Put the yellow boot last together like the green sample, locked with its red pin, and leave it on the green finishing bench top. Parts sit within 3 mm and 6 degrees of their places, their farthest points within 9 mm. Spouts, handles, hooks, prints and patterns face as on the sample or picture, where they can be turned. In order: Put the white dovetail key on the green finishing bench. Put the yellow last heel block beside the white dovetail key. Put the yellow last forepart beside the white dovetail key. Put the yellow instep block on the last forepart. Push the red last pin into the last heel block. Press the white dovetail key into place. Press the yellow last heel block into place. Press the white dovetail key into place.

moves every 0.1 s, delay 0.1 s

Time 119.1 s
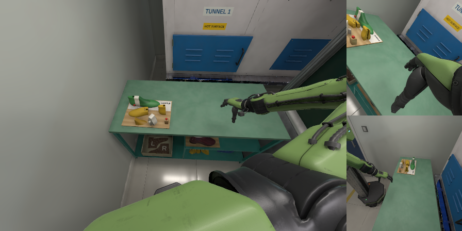C556 R580651358500600500468500595096t515488623i521606624m504606625r487607622e611545296

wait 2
Ri501500500r500489501
Ri502500500m501500500r500458494
Rm502500500r502437467
Rm502500500r503449447
Ri501500500r502477457
Rr501496479
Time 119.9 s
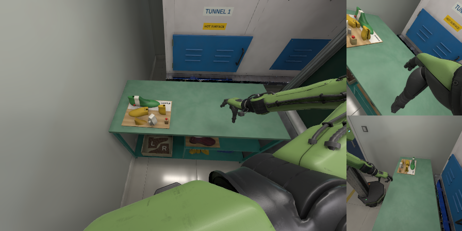C556 R580651358500600500468500595096t515488623i523606624m506606625r489543591e611545296

Rr500499493
Rr500500495
B500500503
B500500513
Rr500500499 B500500526
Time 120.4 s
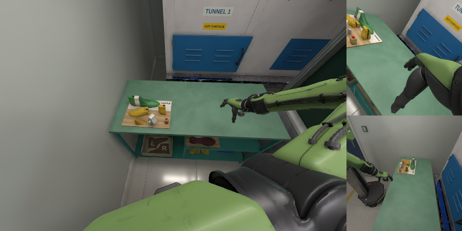C556 R580651358500600500468500595096t515488623i524605624m506606625r490540567e611545296

R498499501 B500500540
B500500551
B500500562
B500500570
B500500576
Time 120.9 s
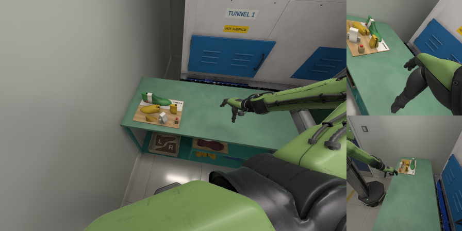C556 R580651358500600500468500595096t515488623i524605624m506606625r490540566e611544296

B500500579
B500500580
R499499500 B500500579
B500500577
B500500572
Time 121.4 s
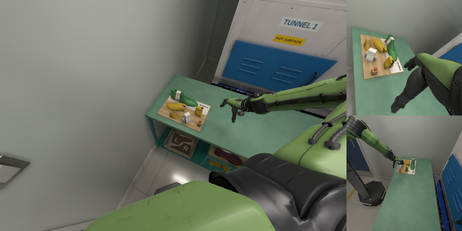C556 R580650358500600500468500595096t515488623i524605624m506606625r490540566e611544296

B500500564
R500500499 B500500553
B500500542
B500500531
R501500499 B500500518
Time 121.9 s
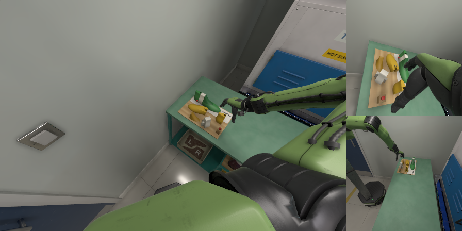C556 R580650358500600500468500595096t515488623i524605624m506606625r490540566e611544296

hold
R502500499
R501500499
hold
hold
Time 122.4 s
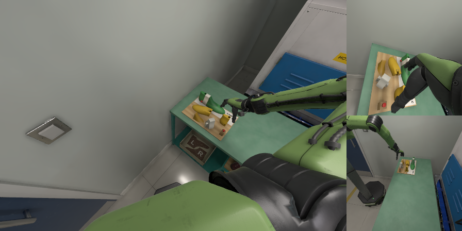C556 R580651358500600500468500595096t515488623i524605624m506606625r490540566e611545296

hold
R499500496506500497500t500507501i500490501m500493500
R499500491511501494500t500512501i500485501m500488500
R498501487514501492500t500512501i500486500m500488500
R497501487515501490500t500513500i500489500m500488500
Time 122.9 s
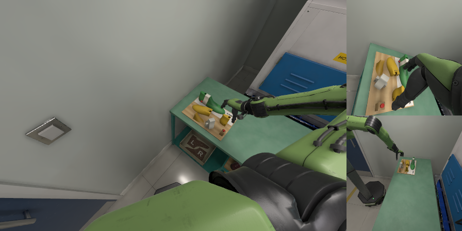C556 R580651356504600507468494595088t515494624i524596626m506600625r490540566e615549290

R493502490514502490500t500512500i500495500m500488500
R490503495512503489500t500506500i500494500m500489500
R488503500509504488500t500505500i500495500m500495500
R485503505506504488500t500504500i500498500
R482502509503504488500t501517499i500493500m500493499r500500498
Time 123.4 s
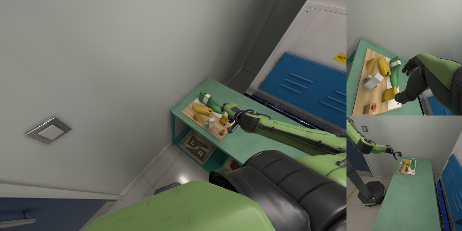C556 R577651354523593528470479593060t515508624i524583625m506583625r490540566e617580266

R480502513500503488500t500503500i500498500m500498500r501500500
R477501518496503488500t501513499i500492500m500492499r500500498
R476499522492502488500t499493500i500502500m500502500r500500501
R476497525490501490500
R480495524489500492500
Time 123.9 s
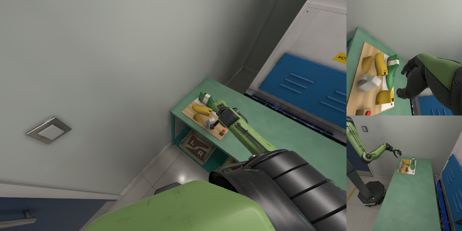C556 R568652361543587524472488595041t516521624i524577625m506577625r490540565e593615264

R488496515492499495500
hold
R501499499
hold
R500500500
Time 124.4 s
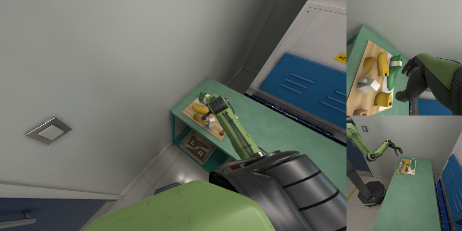C556 R562650367550585515471500596053t515512624i524581625m506581625r490540566e580622273

R499505501e501504500
R499512500e500511500
R500519499e500518499
R500525499e500522499
R500527500e500524499
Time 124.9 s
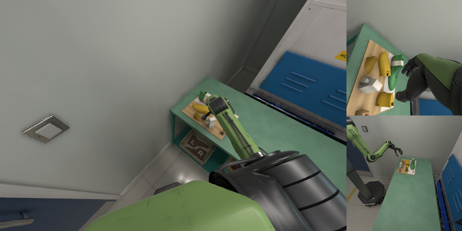C556 R563651366550585515471500596054t515512624i524581625m506581625r490540566e580622273

R499526500e500524500
R499524500e500523500
R500523500e500523500
R500523500e500523500
R500522500e500523500
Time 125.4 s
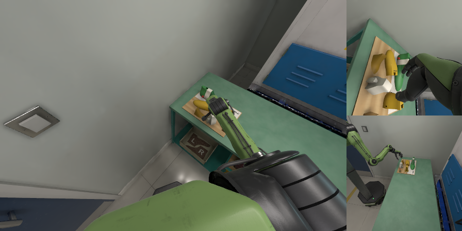C556 R563652366550586515471500596054t515512624i524581625m506581625r490540566e580623272

R499518500e500522502
R499510500e500515502
hold
R500500500
hold
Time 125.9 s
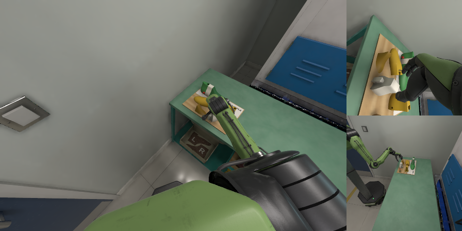C556 R562650366550585515471500596054t515512624i524581625m506581625r490540566e580622273

hold
hold
R503512501
R505522502499500501500
R507527502
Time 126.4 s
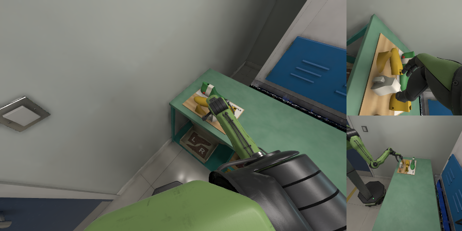C556 R563653367550586515471500596054t515512624i524581625m506581625r490540566e580622272

R507524502500500501500
R506520502500500501500
R504515501500500501500
R502508500
R501503500
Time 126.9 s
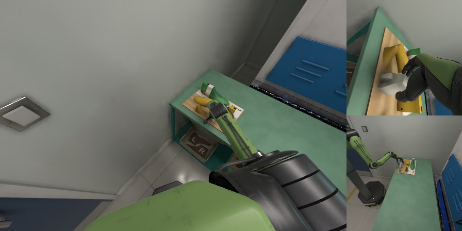C556 R566664368548587514471501596054t515512624i524581625m506581625r490540566e579623271

hold
R500500500
Rt500505500i500496500m500496500
Rt500506500i500495500
Ri500495500m500496500
Rt500504500i500495500m500496500
Rt500504500i500495500m500496500
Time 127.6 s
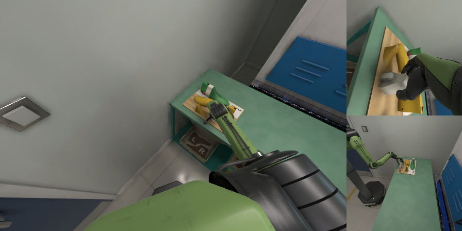C556 R566664368548587514471501596045t515517624i524576625m506577625r490540566e579623270

Ri500495500m500496500
Rt500503500i500495500m500496500
Rt500504500i500495500m500496500
Ri500495500m500496500
Rt500504500i500495500m500496500
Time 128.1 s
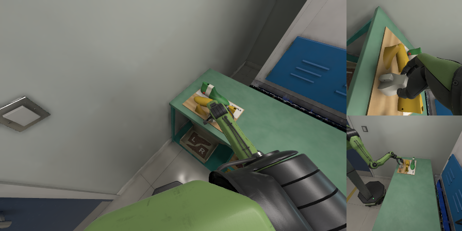C556 R566664368548587514471501596032t515522624i524568626m506570625r490540566e579623270

Rt500499500i500499500m500496500
Rm500496500
Rm500496500
Rm500496500
Rt501502500i500498500m500501500
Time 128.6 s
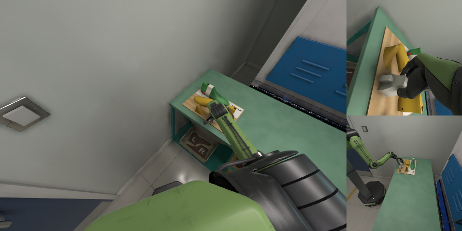C556 R566664368548587514471501596030t514521624i524567626m506565625r490540566e579623270

Rt502518496i499491497m500494497r500500499
Rt503534489i498483495m500487494r500500497
Rt505543481i497478492m499480491
Ri497478492m499481491r500500497
Rt505542481i497477491m499480490r500500497
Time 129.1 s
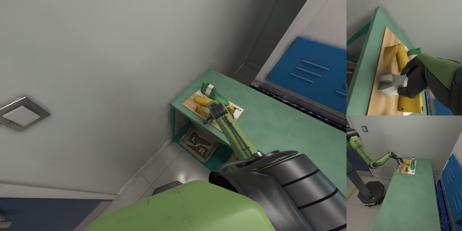C556 R566664368548587514471501596024t515525624i524565625m506564624r490540564e579623270

hold
Rr500500497
hold
R500500500r500501497
R500496500e500496500
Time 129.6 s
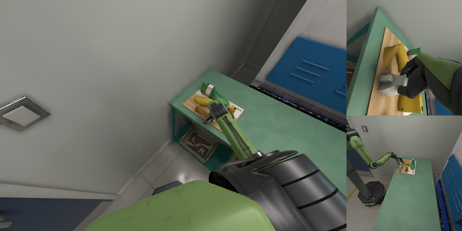C556 R566664368548587514471500596024t514525624i525565625m506564624r490540559e579623270

R500488500e500488500
R499478500r500501498e500480500
R499472500e501476501
R499470500e501475501
R500472500t507542480r500501499e501476501
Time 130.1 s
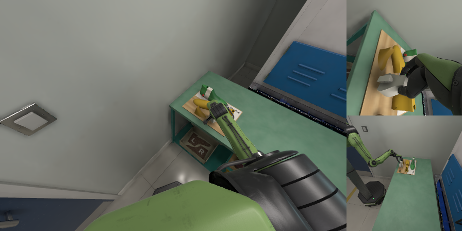C556 R566663368548587514471500596024t514525624i525564625m506564625r490542556e579624270

R500475500e501476500
R500480500e500477499
R500487500e499483499
hold
hold
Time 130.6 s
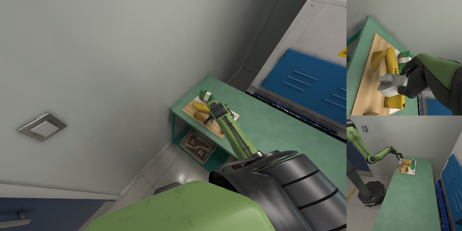C556 R566664368548587514471501596024t514525624i525565625m506564625r490543555e579623270

hold
hold
hold
R512498488503496497500
R526496477506492495500
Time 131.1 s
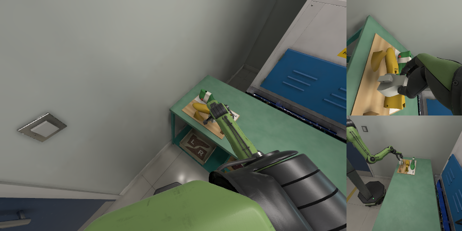C556 R566664368548587515471500596024t514525624i525565625m506564625r490543555e579623270

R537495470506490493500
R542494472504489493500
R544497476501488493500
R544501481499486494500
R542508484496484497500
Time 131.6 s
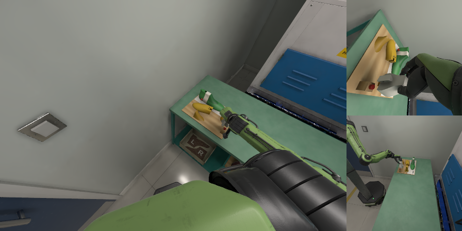C556 R587662355553579530452498588024t515525624i525565625m506564625r490543555e605604259

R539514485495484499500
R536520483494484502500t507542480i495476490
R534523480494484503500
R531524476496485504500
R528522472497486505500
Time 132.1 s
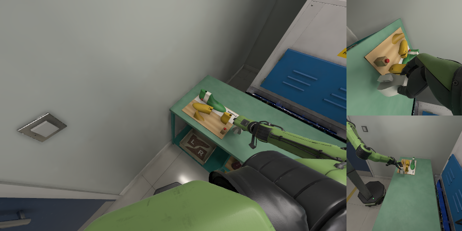C556 R606671347542583537429505570024t515525624i524565625m506564624r490543555e618580261

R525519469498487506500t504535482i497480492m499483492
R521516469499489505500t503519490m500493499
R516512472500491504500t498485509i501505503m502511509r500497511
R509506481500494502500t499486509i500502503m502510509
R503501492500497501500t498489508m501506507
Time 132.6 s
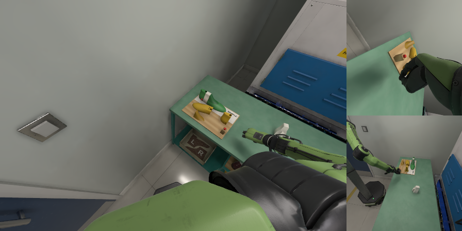C556 R617680333527586543416500554000t517549619i525556624m506547620r490540561e618581256

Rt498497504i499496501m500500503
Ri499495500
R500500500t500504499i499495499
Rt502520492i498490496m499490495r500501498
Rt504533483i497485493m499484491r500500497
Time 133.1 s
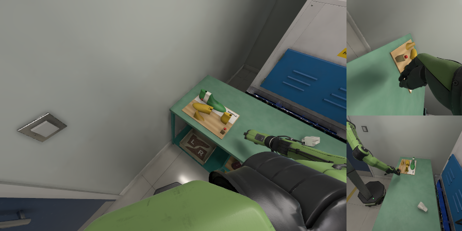C556 R617680332526587543415499553000t515542625i523552625m506551626r490540566e618581256

Rt504530485i497487494m499486492r500500497
Rt502519491i496492496m500492495r500500497 B500500497
Rt500501500i496499500m501501501r500500497 B500500490
Rt498491503i499502501m500507504r500500497 B500500479
Ri501501501m500508504r500500497 B500500469
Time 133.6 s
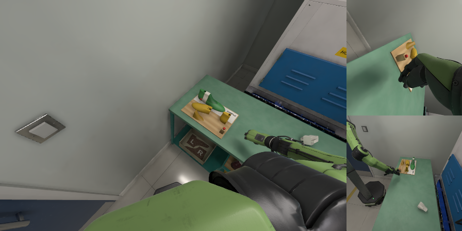C556 R617680331526587543415499553000t516555620i524551625m505541620r490540561e618581256

R501500499t498491502i501501501r500501498 B500500461
Rm500508505 B500500453
R500500499t498492501i501501501r500501500 B500500445
Rt497492502m499508506r500501501 B500500438
R500500499t497492502i501502501r500500501 B500500432
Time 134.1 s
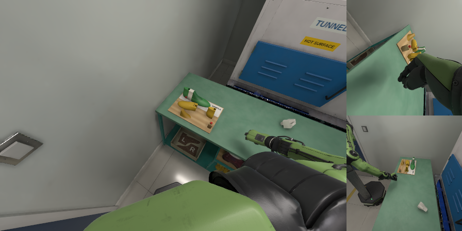C556 R617680331526587543415499553000t516553619i525551626m505540619r490541559e618581258

Rt497493502r500500501 B500500427
B500500422
Rt496493501i501503500 B500500419
Rt496492501m498510506 B500500416
R500500499i502504501 B500500414
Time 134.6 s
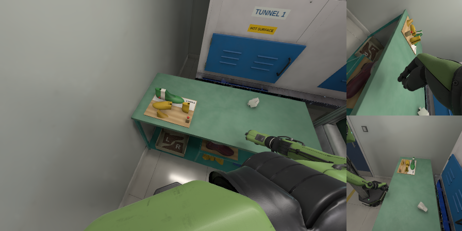C556 R617680331526587543415499553000t515551618i525550626m505539619r490541560e618581255

B500500413
Rt495493502 B500500414
R500499500t495493502 B500500415
Rt495493501i502505501m497511507 B500500417
B500500421
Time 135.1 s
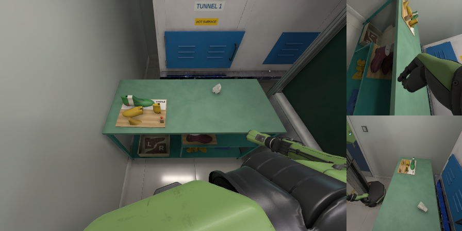C556 R617680331526587543415499553000t515551618i526550626m505539619r490541560e617581259

B500500426
Rt495493501i503505501 B500500432
B500500438
B500500445
R499499501 B500500452
